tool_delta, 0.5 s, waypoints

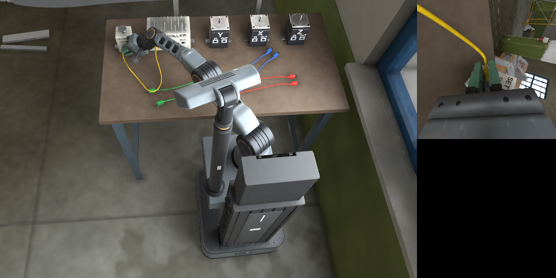R -351 1259 1094, -82 56 8, -57 -82 -5, 12. Base. Camera 2163, 2 89 45, 100 -3 0

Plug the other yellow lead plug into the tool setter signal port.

R499500500500498500489 B500500499
